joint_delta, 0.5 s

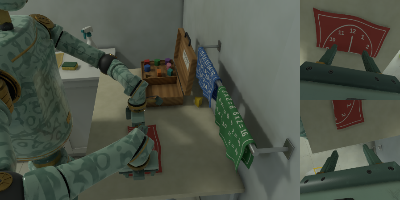R joints 90 69 -101 108 122 -76 -34, 420 -295 150, 1 34 -94, 100 -1 0, 69. L joints 61 -1 -70 80 98 -127 115, 426 -56 99, -1 0 -100, -2 -100 0, 70. Torso joints 400. Base. Camera 437 -788 805, 4 80 -60, 100 -8 -4

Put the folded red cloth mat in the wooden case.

L462488501445413568416500 B500500500
